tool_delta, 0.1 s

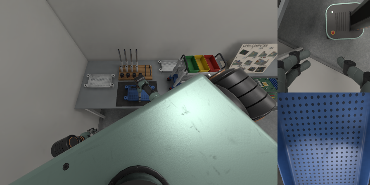R 9 849 390, 0 100 0, 1 0 100, 126, tips 0 -94 133, 12 93 134, -12 93 134. L -277 679 -14, 12 99 11, 42 5 -91, 50, tips 0 34 145, 12 -33 146, -12 -33 146. Base. Head -31 65. Camera 866, 0 91 42, 100 0 0

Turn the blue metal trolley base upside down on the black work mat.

R500500503500500500500t500500500i500500500m500500500 L500500500500500500501t500500500i500500500m500500500 B500500500
